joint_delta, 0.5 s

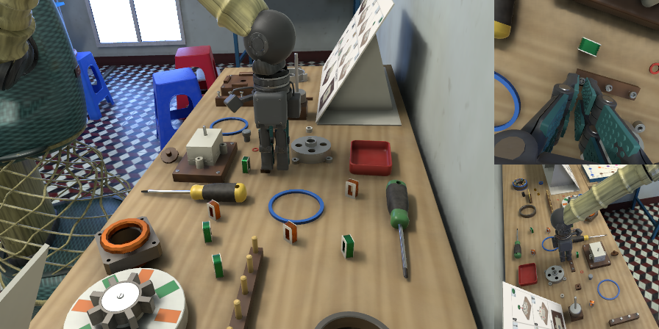R joints 143 22 -30 88 3 -50 -18, 693 -671 28, 0 0 -100, 35 94 0, 8. Torso joints 413. Camera 562 -1341 423, 10 86 -51, 98 -16 -8

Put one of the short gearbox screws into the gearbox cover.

R556472483521494462505497
